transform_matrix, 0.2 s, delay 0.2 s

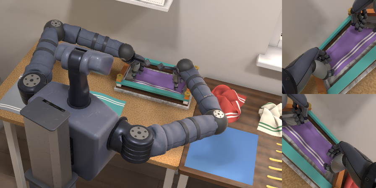R 645 -99 845, 1 0 -100, 88 47 0, 29, tips 15 25 124, 21 68 125, 4 69 125, -13 69 121, -28 71 109. L 597 84 845, 0 0 -100, -100 -4 0, 29, tips 15 -25 124, 21 -69 125, 4 -68 125, -12 -69 122, -28 -71 109. Base. Camera -729 -630 2144, 65 33 -69, 52 -85 8
right matrix: -0.470 0.883 0.006 0.645 0.883 0.470 -0.001 -0.099 -0.003 0.005 -1.000 0.845; gripper: 0.029; thumb: 0.015 0.025 0.124; index: 0.021 0.068 0.125; middle: 0.004 0.069 0.125; ring: -0.013 0.069 0.121; little: -0.028 0.071 0.109
left matrix: 0.044 -0.999 0.001 0.597 -0.999 -0.044 0.000 0.084 0.000 -0.001 -1.000 0.845; gripper: 0.029; thumb: 0.015 -0.025 0.124; index: 0.021 -0.069 0.125; middle: 0.004 -0.068 0.125; ring: -0.012 -0.069 0.122; little: -0.028 -0.071 0.109
base: 0.000 0.000 0.000

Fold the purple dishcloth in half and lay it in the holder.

right matrix: -0.471 0.882 0.003 0.643 0.882 0.471 -0.001 -0.100 -0.002 0.002 -1.000 0.844; gripper: 0.028; index: 0.021 0.069 0.126; ring: -0.013 0.070 0.121; little: -0.027 0.071 0.109
left matrix: 0.044 -0.999 -0.001 0.596 -0.999 -0.044 0.001 0.084 -0.001 0.001 -1.000 0.844; middle: 0.004 -0.069 0.125; ring: -0.012 -0.068 0.122
